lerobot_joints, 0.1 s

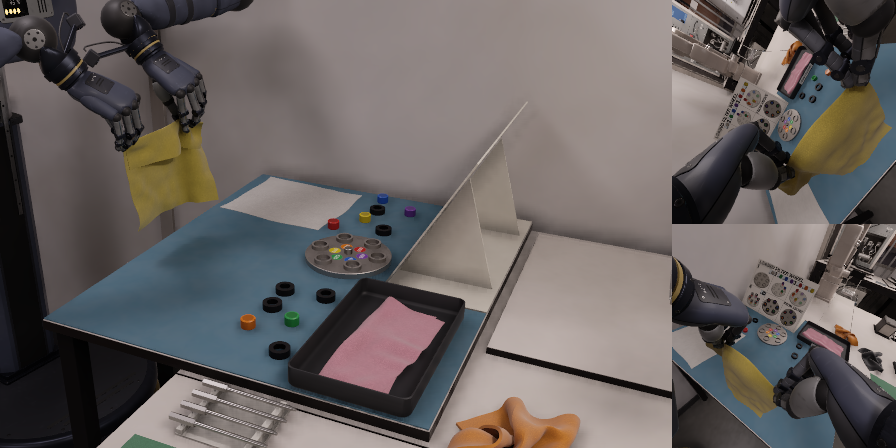R joints 54 49 -60 118 60 -61 47, 488 -85 256, -14 33 -93, 92 39 -1, 0, tips 15 37 125, 20 46 124, 4 47 126, -13 47 122, -27 49 109. L joints 81 23 -95 116 42 -102 83, 479 65 241, 1 31 -95, -100 5 0, 0, tips 15 -39 126, 22 -51 126, 4 -50 125, -13 -47 122, -28 -49 109. Torso joints 770. Base. Camera 1492 -939 670, -50 76 -41, 83 56 2
{"right_j1.pos": 53.5, "right_j2.pos": 48.5, "right_j3.pos": -59.9, "right_j4.pos": 118.1, "right_j5.pos": 60.1, "right_j6.pos": -61.3, "right_j7.pos": 46.9, "right_grip.pos": 0, "right_thumb_x.pos": 14.7, "right_thumb_y.pos": 37.4, "right_thumb_z.pos": 124.8, "right_index_x.pos": 20.4, "right_index_y.pos": 46.3, "right_index_z.pos": 124.1, "right_middle_x.pos": 4.3, "right_middle_y.pos": 47.5, "right_middle_z.pos": 126.0, "right_ring_x.pos": -12.6, "right_ring_y.pos": 47.0, "right_ring_z.pos": 121.6, "right_little_x.pos": -27.1, "right_little_y.pos": 49.0, "right_little_z.pos": 109.2, "left_j1.pos": 81.1, "left_j2.pos": 22.5, "left_j3.pos": -95.3, "left_j4.pos": 116.4, "left_j5.pos": 41.5, "left_j6.pos": -102.3, "left_j7.pos": 83.0, "left_grip.pos": 0, "left_thumb_x.pos": 15.4, "left_thumb_y.pos": -39.2, "left_thumb_z.pos": 125.6, "left_index_x.pos": 22.3, "left_index_y.pos": -51.3, "left_index_z.pos": 126.0, "left_middle_x.pos": 4.4, "left_middle_y.pos": -49.6, "left_middle_z.pos": 125.3, "left_ring_x.pos": -12.8, "left_ring_y.pos": -46.9, "left_ring_z.pos": 121.8, "left_little_x.pos": -27.6, "left_little_y.pos": -49.3, "left_little_z.pos": 109.5, "t1.pos": 769.6, "forward.pos": 0.0, "left.pos": 0.0, "turn_left.pos": 0.0}

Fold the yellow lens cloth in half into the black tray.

{"right_j1.pos": 53.2, "right_j2.pos": 47.8, "right_j3.pos": -60.3, "right_j4.pos": 117.8, "right_j5.pos": 59.3, "right_j6.pos": -61.2, "right_j7.pos": 47.3, "right_grip.pos": 1, "right_thumb_x.pos": 15.7, "right_thumb_y.pos": 45.3, "right_thumb_z.pos": 122.4, "right_index_x.pos": 20.2, "right_index_y.pos": 44.2, "right_index_z.pos": 123.0, "right_middle_x.pos": 3.8, "right_middle_y.pos": 44.8, "right_middle_z.pos": 124.3, "right_ring_x.pos": -12.6, "right_ring_y.pos": 47.7, "right_ring_z.pos": 121.6, "right_little_x.pos": -27.4, "right_little_y.pos": 49.5, "right_little_z.pos": 109.3, "left_j1.pos": 80.6, "left_j2.pos": 23.2, "left_j3.pos": -95.7, "left_j4.pos": 116.6, "left_j5.pos": 40.8, "left_j6.pos": -101.8, "left_j7.pos": 83.0, "left_grip.pos": 0, "left_thumb_x.pos": 15.9, "left_thumb_y.pos": -53.7, "left_thumb_z.pos": 120.8, "left_index_x.pos": 20.6, "left_index_y.pos": -42.2, "left_index_z.pos": 122.8, "left_middle_x.pos": 4.6, "left_middle_y.pos": -46.6, "left_middle_z.pos": 123.8, "left_ring_x.pos": -12.8, "left_ring_y.pos": -47.5, "left_ring_z.pos": 121.7, "left_little_x.pos": -27.5, "left_little_y.pos": -49.3, "left_little_z.pos": 109.5, "t1.pos": 769.6, "forward.pos": -0.1, "left.pos": 0.0, "turn_left.pos": 0.0}
